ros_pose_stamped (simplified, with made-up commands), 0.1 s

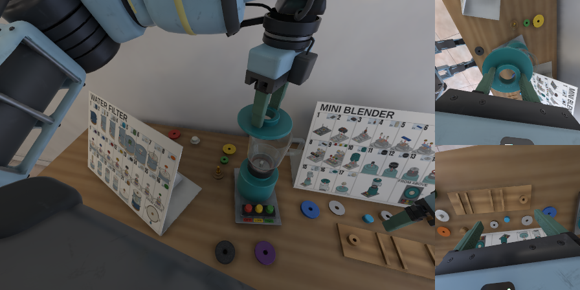R 464 -340 155, 0 0 -100, -28 96 0, 110. L 472 41 356, -1 0 -100, 94 -34 -1, 51. Base. Head 22 48. Camera 191 29 557, 62 25 -74, 37 -93 0
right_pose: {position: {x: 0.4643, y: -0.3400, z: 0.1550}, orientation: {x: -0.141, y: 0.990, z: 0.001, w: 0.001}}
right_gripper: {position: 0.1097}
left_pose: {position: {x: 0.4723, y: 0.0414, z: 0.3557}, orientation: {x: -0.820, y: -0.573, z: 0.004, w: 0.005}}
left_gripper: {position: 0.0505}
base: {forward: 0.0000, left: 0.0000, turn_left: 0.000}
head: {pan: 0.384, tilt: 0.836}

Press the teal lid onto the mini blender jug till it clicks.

right_pose: {position: {x: 0.4644, y: -0.3399, z: 0.1550}, orientation: {x: -0.141, y: 0.990, z: 0.001, w: 0.001}}
left_pose: {position: {x: 0.5062, y: 0.0224, z: 0.3433}, orientation: {x: -0.820, y: -0.572, z: 0.001, w: 0.001}}
left_gripper: {position: 0.0407}
base: {forward: 0.0000, left: 0.0001, turn_left: 0.000}
